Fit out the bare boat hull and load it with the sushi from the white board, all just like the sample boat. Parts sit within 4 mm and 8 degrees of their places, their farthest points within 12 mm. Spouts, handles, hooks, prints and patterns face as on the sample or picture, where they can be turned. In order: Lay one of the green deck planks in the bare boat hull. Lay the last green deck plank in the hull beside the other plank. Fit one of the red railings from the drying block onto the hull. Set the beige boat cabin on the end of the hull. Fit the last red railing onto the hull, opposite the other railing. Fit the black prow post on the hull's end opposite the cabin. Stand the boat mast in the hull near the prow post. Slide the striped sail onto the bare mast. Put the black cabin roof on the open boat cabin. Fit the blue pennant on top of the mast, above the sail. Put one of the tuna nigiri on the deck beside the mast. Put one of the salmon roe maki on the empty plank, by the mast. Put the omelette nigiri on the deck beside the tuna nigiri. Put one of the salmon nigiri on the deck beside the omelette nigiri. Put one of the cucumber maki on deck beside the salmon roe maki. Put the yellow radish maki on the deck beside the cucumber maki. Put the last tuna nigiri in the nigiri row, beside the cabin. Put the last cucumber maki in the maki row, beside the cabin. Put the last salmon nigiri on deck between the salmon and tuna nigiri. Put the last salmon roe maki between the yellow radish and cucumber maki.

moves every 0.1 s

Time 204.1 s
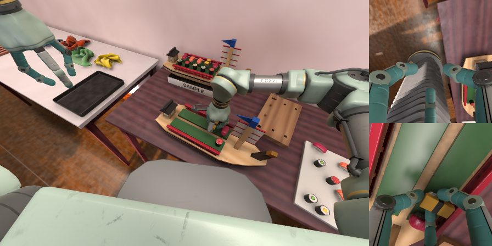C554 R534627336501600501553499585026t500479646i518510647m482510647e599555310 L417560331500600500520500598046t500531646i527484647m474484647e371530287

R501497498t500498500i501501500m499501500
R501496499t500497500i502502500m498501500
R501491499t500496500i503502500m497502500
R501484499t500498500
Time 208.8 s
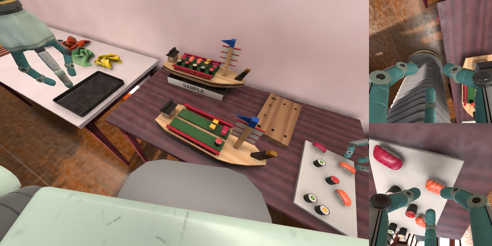C554 R669630297485598490560500420038t500473647i524513647m476514647e646555242 L417560332500600500520500598046t500531646i527484647m474484647e371530287

R498519498499488500500
R498521497499488500500
R498521498500491500500
R499519498500495499500
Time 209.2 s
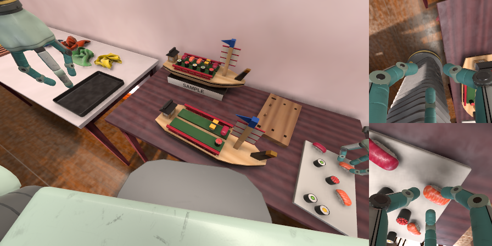C554 R669637297487598487570500428040t500472647i524514647m476514647e646557244 L417560332500600500520500598046t500531646i527484647m474484647e371530287

R499516499
hold
R500504499
hold
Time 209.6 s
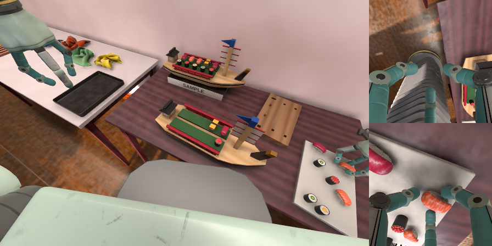C554 R669641297488598487570499429040t500472647i524514647m476514647e646559245 L417560332500600500520500598046t500531646i527484647m474484647e371530287

R499499499
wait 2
Rt500505500i494497500m505497500
hold
Rt500505500m505497500
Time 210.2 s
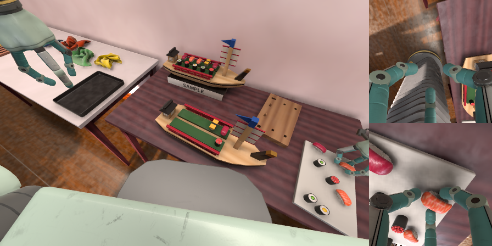C554 R669641297488598487570499429033t500476647i521512647m479512647e646559245 L417560332500600500520500598046t500531646i527484647m474484647e371530287

Rt500505500i494497499m505497499
Rt500505500i498499499m501499499
Rt500501500i498499499m502499499
Rt500503498i494497497m506497497
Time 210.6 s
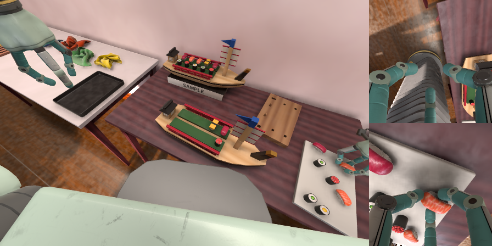C554 R669641297488598487570499429028t500479647i519511647m480511647e646559245 L417560332500600500520500598046t500531646i527484647m474484647e371530287

hold
R499496499500499500500m506497498
R497491500i494497498
R490483502500496500500
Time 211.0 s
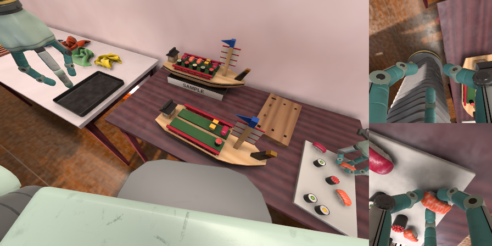C554 R669640297488598486571499429026t500479646i518510647m481510646e646559245 L417560332500600500520500598046t500531646i527484647m474484647e371530287

R479475505500492500500t500503499
R463472510500487500500
R447473515500481500500
R435478519500476500500
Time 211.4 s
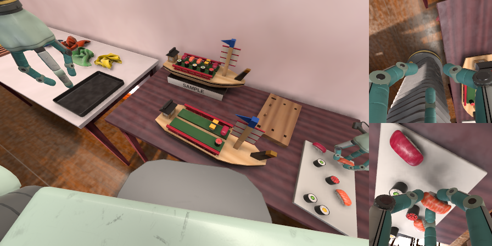C554 R659633300489598485579499439026t500479646i518510647m482510646e646556243 L417560332500600500520500598046t500531646i527484647m474484647e371530287

R428484521500473500500
R427490520500473501500
R431496519500475501500e495496529
R440499516500478501500
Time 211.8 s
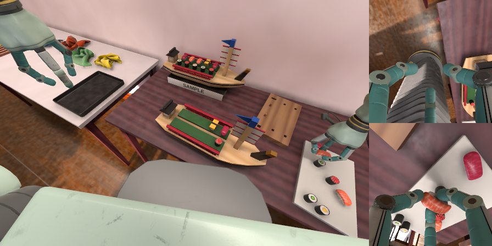C554 R639629306494598483592499462026t500479646i518510647m482510646e645555248 L417560332500600500520500598046t500531646i527484647m474484647e371530287

R450501513500482500500
R462501510500486500500
R473502507500490500500
R483501503500494501500
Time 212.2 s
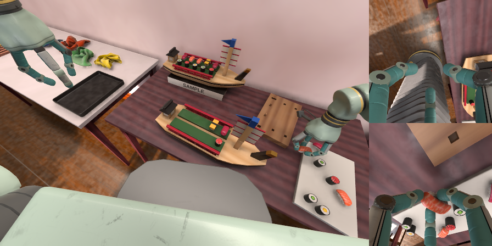C554 R623630311498598482598499483026t500479646i518510647m482510646e644554256 L417560332500600500520500598046t500531646i527484647m474484647e371530287

hold
hold
hold
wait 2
R500499500
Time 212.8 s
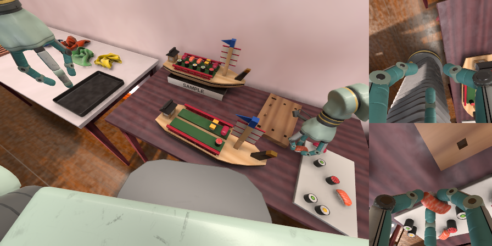C554 R620630311497598482599500485026t500479646i518510647m482510646e643554257 L417560332500600500520500598046t500531646i527484647m474484647e371530287

hold
R501499499
hold
hold
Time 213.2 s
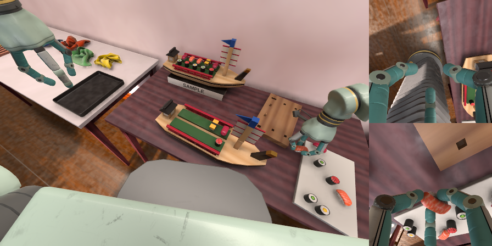C554 R621630311497598482599500485026t500479646i518510647m482510646e643554257 L417560332500600500520500598046t500531646i527484647m474484647e371530287

R500499499
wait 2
R499496499 L500497499
R499490499e499491503 L500490499e501492502
R500481499e499483503 L500481499e501483502
R500472499e499474503 L500471499e501473502
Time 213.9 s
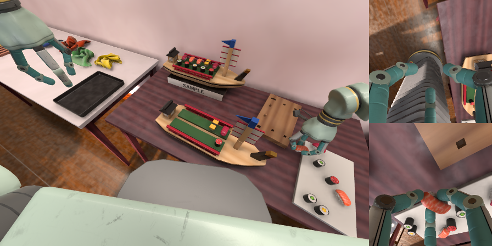C554 R621629311497598482599500485026t500479646i518510647m482510646e643554256 L417559332500600500520500598046t500531646i527484647m474484647e371529287

R500466499e499470503 L499465498e502468502
R500467499e499470503 L499467498e502469502
R500469499e499472503 L499469499e501471502
R500472499e499473503 L500472499e501472502
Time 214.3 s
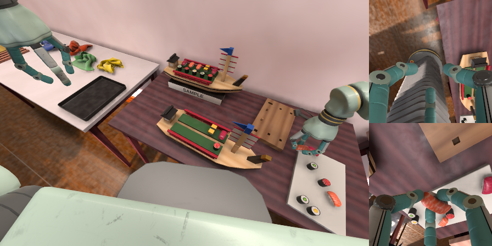C554 R621628311497598482599500485026t500479646i518510647m482510646e643553256 L417558332500600500520500598046t500531646i527484647m474484647e371529287

R500476499i495497498m504498499e499474504 L500476499e500475502
R500484499e499481504 L500485499e500482502
hold
hold
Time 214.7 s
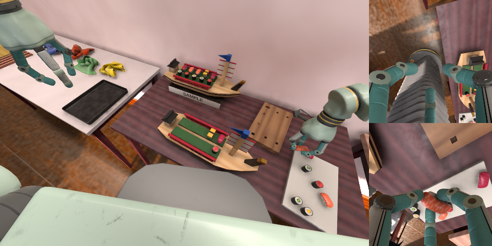C554 R621630311497598482599500485026t500479646i518510647m482510647e643554257 L417560332500600500520500598046t500531646i527484647m474484647e371530287

hold
hold
hold
hold
B501503499
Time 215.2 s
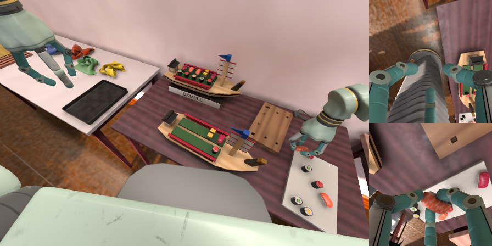C554 R621630311497598482599500485026t500479646i518510647m482510647e643554257 L417560332500600500520500598046t500531646i527484647m474484647e371530287

B505512497
B510524494
B512530493
B510524494
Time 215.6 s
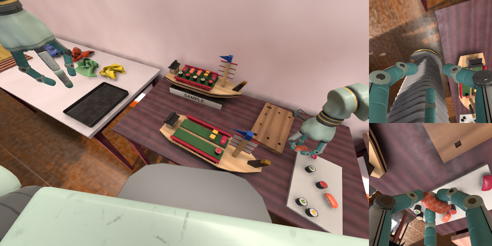C554 R620631312497598482599500485026t500479646i518510647m482510647e641554258 L416560332500600500520500598046t500531646i527484647m473484647e369530288

hold
R503499496
hold
hold
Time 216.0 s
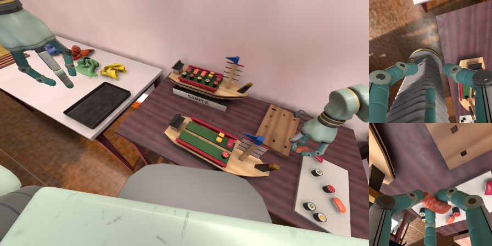C554 R622630310498598482599500485026t500479646i518510647m482510647e645554255 L418560331500600500520500598046t500531646i527484647m473484647e373529286

hold
hold
hold
hold
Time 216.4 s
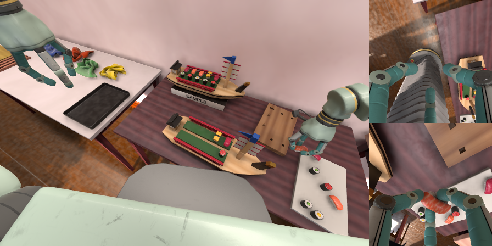C554 R620630312497598482599500485026t500479646i518510647m482510647e642554258 L417560332500600500520500598046t500531646i527484647m473484647e370530287

hold
L503496496
hold
hold
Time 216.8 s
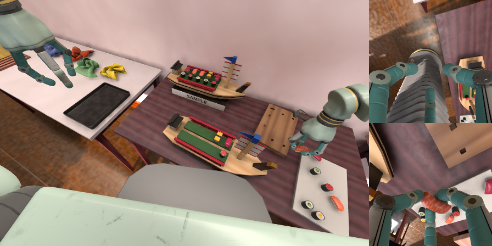C554 R621630311497598482599500485026t500479646i518510647m482510647e643554257 L417560332500600500520500598046t500531646i527484647m473484647e371530287

hold
R494498504500498500500 L499505500500503500500
R488496508500495500500 L500511500500506500500
R476494517500490500500 L502523499500513500500
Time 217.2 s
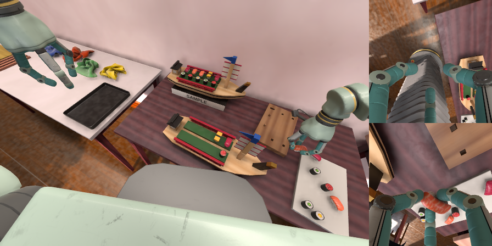C554 R620630312497598482599500486026t500479646i518510647m482510647e643554258 L417561332500600500521500598046t500531646i527484647m473484647e371530287

R465492526500485500500 L503533500500519500500
R451491535500480500500 L503540500500522500500
R441490541500476500500 L503539501500521500500
R432491543500473500500 L502531500501516499500
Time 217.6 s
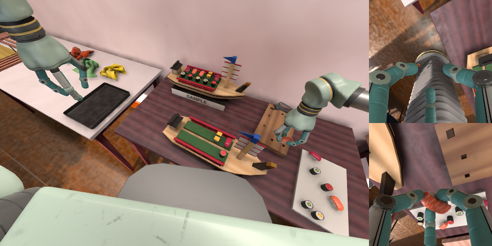C554 R606628323501598481600500507026t500479646i518510647m482510647e636553272 L418573332500600499543501590046t500531646i527484647m473484647e369536287

R428493541501472500500 L502521500501512499500
R425496535501471500500 L501510498
R423499529501471500500
R422503522500471500500
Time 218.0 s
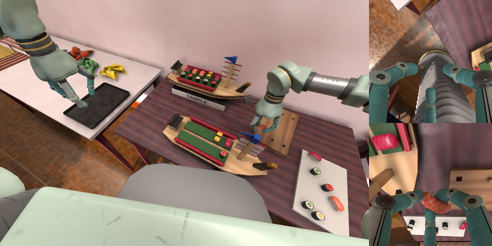C554 R582627335507598483592500538026t500479646i518510647m482510647e622551292 L419579332500600500552500585046t500531646i527484647m473484647e369539286

R420507515500471501500
R419511509500471501500
R420514504501472501500
R424515499501473501500
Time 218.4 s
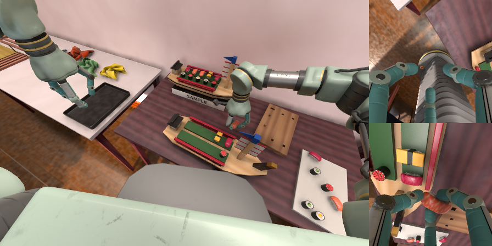C554 R556630340512598486575500566026t500479646i518510647m482510647e604553307 L419579332500600500552500585046t500531646i527484647m473484647e369539286

R431516495500476501500
R442516494500480501500
R455516494500485500500
R470515496501490500500
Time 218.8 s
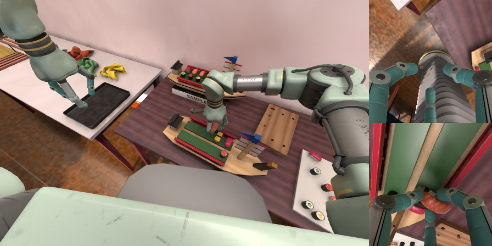C554 R536636339515598489557501582026t500479646i518510647m482510647e587556315 L419579332501600500552500585046t500531646i527484647m473484647e369539286

R481512497501493500500
R491507498
hold
L501499499
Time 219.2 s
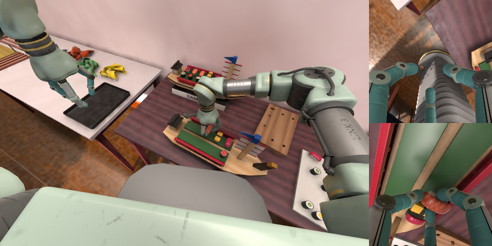C554 R530639338516598491551500586026t500479646i518510647m482510647e582558316 L419579332500600500552500585046t500531646i527484647m473484647e369539286

hold
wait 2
R501502499499500501500i495499499m503498499
R501506499
R502511499i496499499
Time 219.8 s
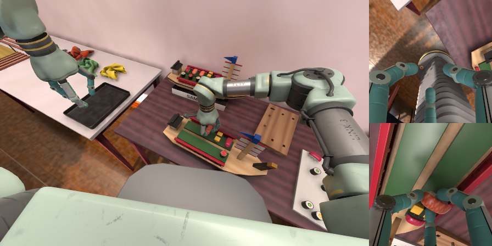C554 R530639339515598490551500586026t500480646i518510647m481510647e583559316 L419579332501600500552500585046t500531646i527484647m473484647e369539286

R502514498t500502499m503499499
R502514498
R501513498e498514499
R501509499
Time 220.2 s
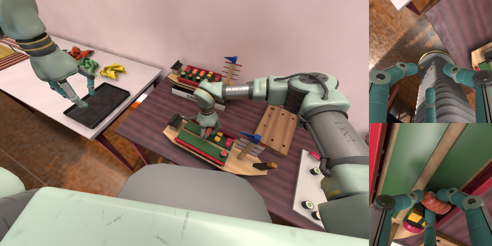C554 R531645338515598490551501586026t500480646i518510647m481510647e582562316 L419579332500600500552500585046t500531646i527484647m473484647e369539286

R501506499
Rt500501500
hold
Ri497498499
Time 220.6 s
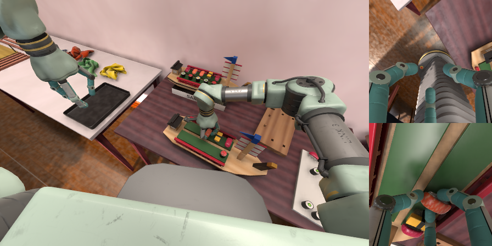C554 R531646338515598490551501586026t500480646i518510647m481510647e582564316 L419579332500600500552500585046t500531646i527484647m473484647e369539286

hold
Rm503500499
hold
Rt500501500i498499500m502500500
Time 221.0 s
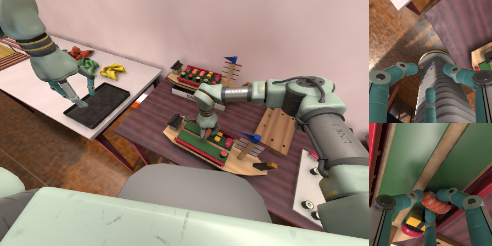C554 R531646338515598490551501586026t500480646i518510647m481511647e582564316 L419579332501600500552500585046t500531646i527484647m473484647e369539286

Rt500499500i499500500m500499500
R501498499t500498500i501501500m499500500
R501497499t500497500i502501500m498501500
R501494499t500496500i504502499m497502499
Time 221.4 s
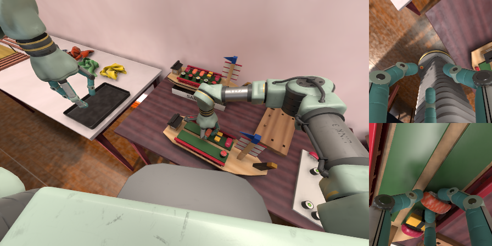C554 R531646338515598490551501586029t500478646i519511648m479511647e582564316 L419579332500600500552500585046t500531646i527484647m473484647e369539286

R501488499m497502500
R503479498500502500500i504502500
R508468498500505500500t500499500i502501500m499501500
R520464498501513500500t500499500i501501500
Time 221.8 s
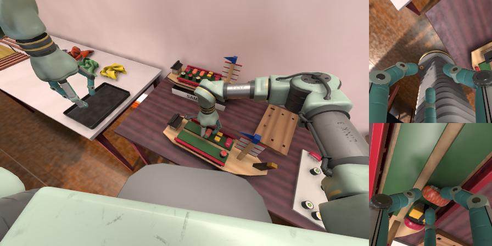C554 R531641338515598490553501585036t500475646i523513647m477513647e584560316 L419579332500600500552500585046t500531646i527484647m473484647e369539286

R538468498503525500500
R556477496504538499500
R570485495505548498500
R577490494505554497500
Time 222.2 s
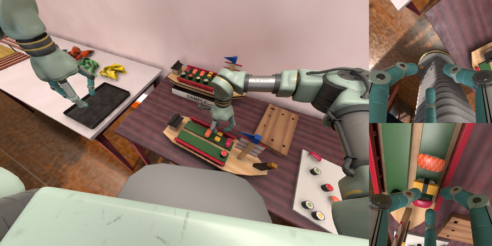C554 R546632338512599489579498561037t500474646i523513647m477513647e599556310 L419579332501600500552500585046t500531646i527484647m473484647e369539286

R579493492505556496500e561506460
R579495490504557495500
R578496487503557494500
R577497485502557494500
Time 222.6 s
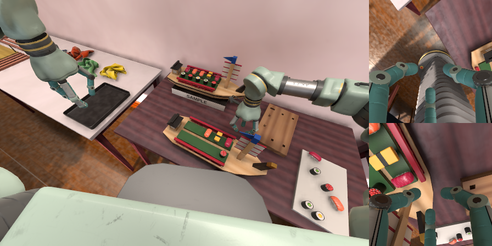C554 R572631335509599487600491501037t500474646i523513647m477513647e618557296 L419579332501600500552500585046t500531646i527484647m473484647e369539286

R576498482502557494500
R576500479501557493500
R575503475499557493500
R574505472498557493500
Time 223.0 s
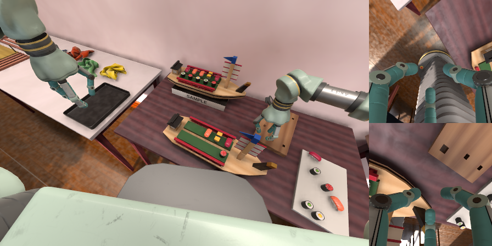C554 R593631330506599484584486447037t500474646i523513647m477513647e631559281 L419579332501600500552500585046t500531646i527484647m473484647e369539286

R572507470497557494500
R571509467497557494500
R570511464496557495500
R569512460495557495500
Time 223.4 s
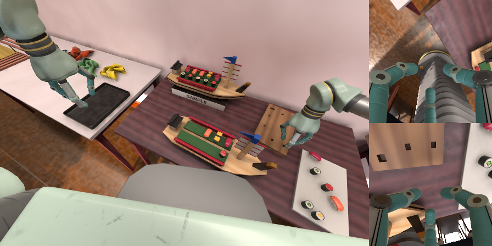C554 R617633320501598478533479408037t500474646i523513647m477513647e639561265 L419579332500600500552500585046t500531646i527484647m473484647e369539286

R569513458494556496500
R567515457494555497500
R565516457494554498500
R556520461495548499500
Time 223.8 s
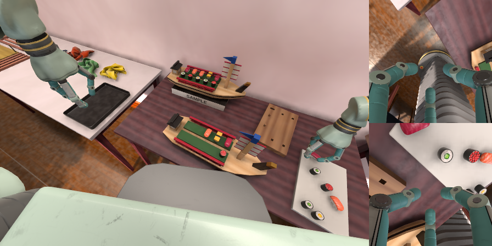C554 R641639305487596475464472411037t500474646i523513647m477513647e644562252 L419579332500600500552500585046t500531646i527484647m473484647e368539286

R544524468496538500500
R529526478497525500500
R516523487498514500500
R507516494
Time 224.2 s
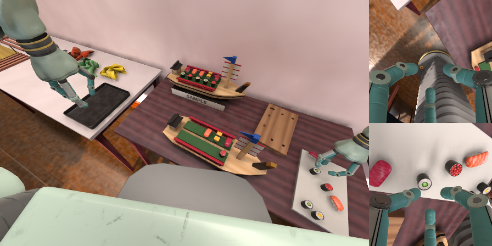C554 R653647297478595477435468431037t500474646i523513647m477513647e644566248 L419579333500600500552500585046t500531646i527484647m473484647e368539287

R501508497500502499500
hold
R499499499
hold
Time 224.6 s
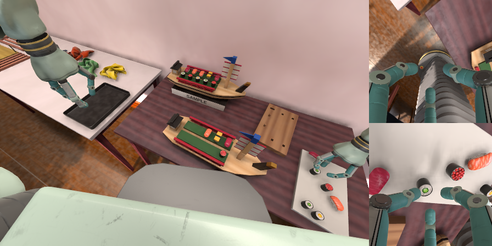C554 R654650296478595477434469432037t500474646i523513647m477513647e644567248 L419579332500600500552500585046t500531646i527484647m473484647e368539286

hold
hold
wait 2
R498498499
hold
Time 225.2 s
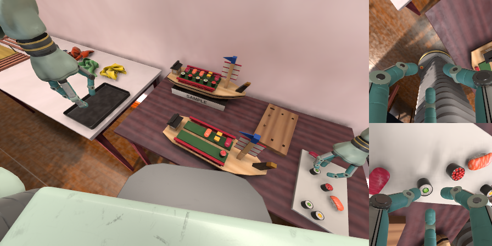C554 R654650296479595477434469432037t500474646i523513647m477513647e644567248 L419579332500600500552500585046t500531646i527484647m473484647e368539287

hold
hold
R499504500
R499510500
R499516500
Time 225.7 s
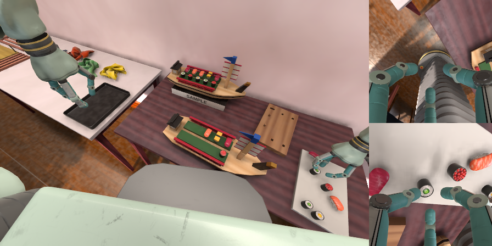C554 R654651297479595477434469432037t500474646i523513647m477513647e644567248 L419579333500600500552500585046t500531646i527484647m473484647e368539287

R499519500
R499519499
R499517499
R499511499
